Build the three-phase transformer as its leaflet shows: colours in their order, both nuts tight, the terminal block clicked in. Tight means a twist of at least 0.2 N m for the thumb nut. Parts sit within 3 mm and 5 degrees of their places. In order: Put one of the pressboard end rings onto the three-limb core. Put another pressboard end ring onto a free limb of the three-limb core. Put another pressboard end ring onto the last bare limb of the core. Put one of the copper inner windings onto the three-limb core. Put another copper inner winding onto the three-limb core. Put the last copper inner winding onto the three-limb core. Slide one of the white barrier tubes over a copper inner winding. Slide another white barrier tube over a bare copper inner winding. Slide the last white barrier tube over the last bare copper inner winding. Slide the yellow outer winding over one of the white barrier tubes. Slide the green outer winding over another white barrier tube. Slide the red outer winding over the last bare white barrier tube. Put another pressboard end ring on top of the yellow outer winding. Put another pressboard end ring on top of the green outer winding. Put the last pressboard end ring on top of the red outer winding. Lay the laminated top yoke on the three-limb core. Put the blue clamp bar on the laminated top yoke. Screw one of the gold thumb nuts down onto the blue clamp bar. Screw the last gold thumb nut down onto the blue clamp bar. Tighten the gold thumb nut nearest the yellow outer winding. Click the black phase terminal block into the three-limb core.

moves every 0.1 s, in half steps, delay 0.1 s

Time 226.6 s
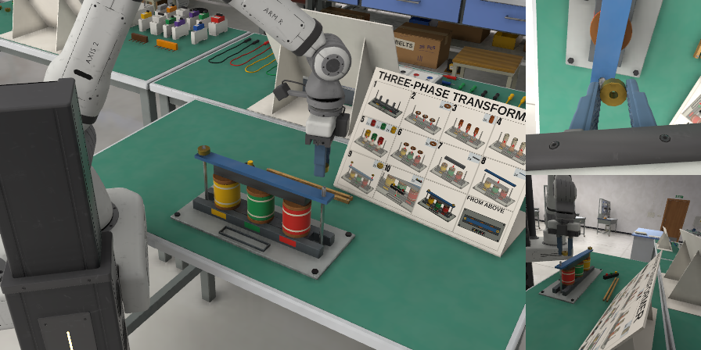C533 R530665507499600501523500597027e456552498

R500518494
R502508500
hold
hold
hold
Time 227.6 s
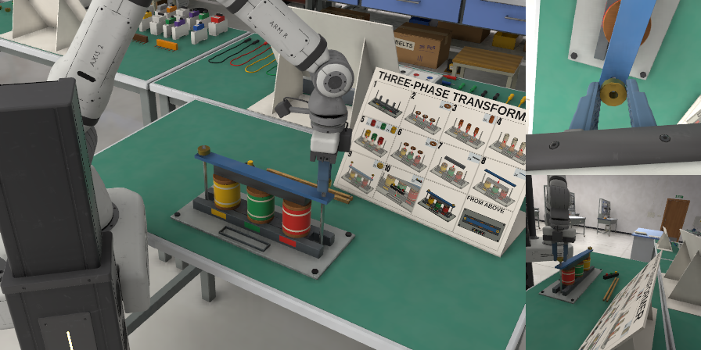C533 R530670506499600501520499598027e459553498

R500512500
R500512500
R500512500
R500512500
R500510500
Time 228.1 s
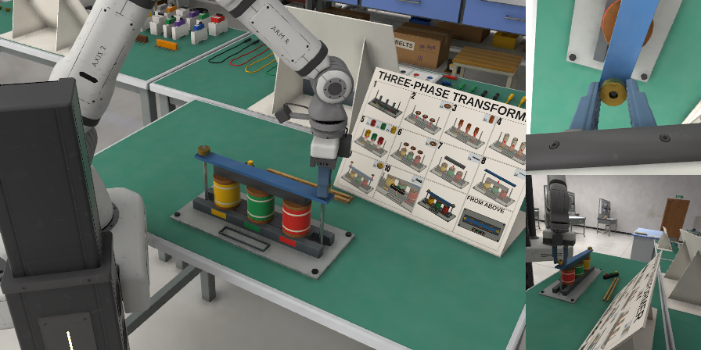C533 R530673506499600501520499598027e460554498

R500506500
R500500500
hold
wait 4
R500500500500548498500
R500500500500596498500
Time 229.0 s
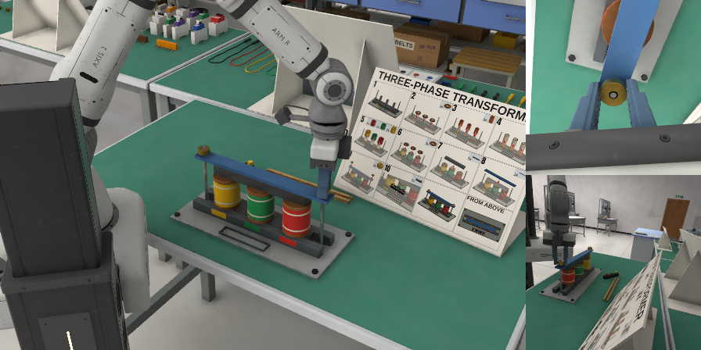C533 R530673506500600501530499595027e460554498

R500500500500624500500
R500500500500626500500
R500500500500626500500
R500500500500626500500
R500500500500626500500
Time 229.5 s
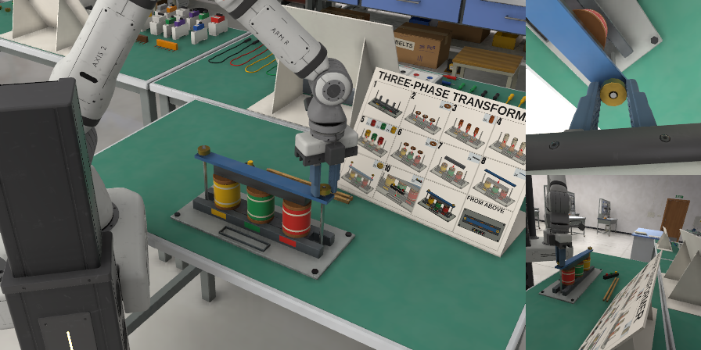C533 R530673506500600500600500506027e460554498

R502500500500626500500
R502500500500626500500
R502500500500626500500
R502500500500626500500
R502500500500626500500
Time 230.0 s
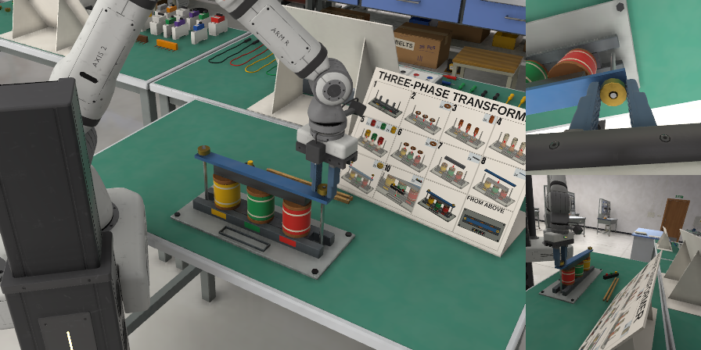C533 R531673506500600500551500414027e460554498

R502500500500626500500
R502500498500626500500
R502500498500626500500
R502500498500626500500
R500500498500626498500
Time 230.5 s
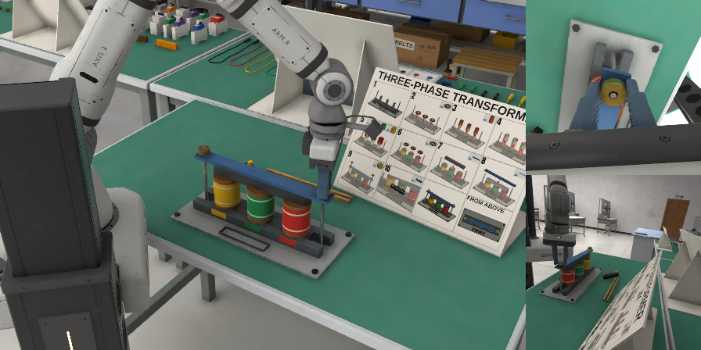C533 R531673506500600500456500410027e461554498

R500500498500626498500
R500500498500626500500
R500500498500626500500
R500500498500626500500
R500500498500626500500
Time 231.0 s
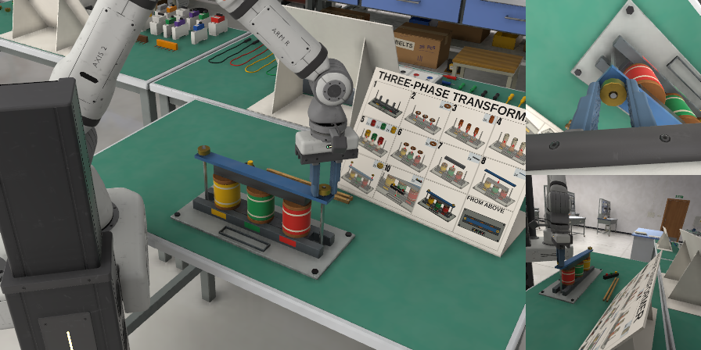C533 R530673506500600500400500509027e460554498

R500500498500626500500
R500500498500626500500
R500500498500626500500
R500500500500618500500
R500500500500578500500
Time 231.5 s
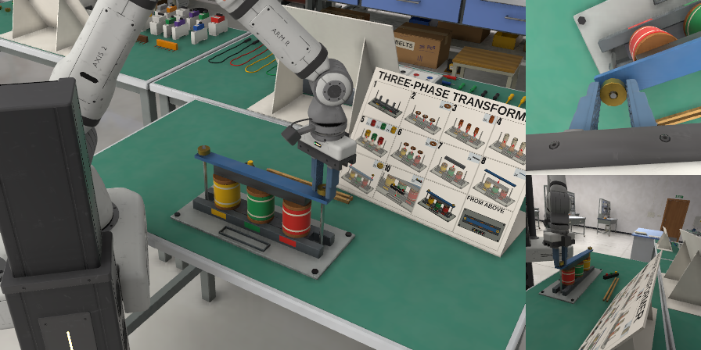C533 R530673506500600501452499587027e460554498

hold
hold
hold
R500500498500500500514
R500500500500500500508
hold
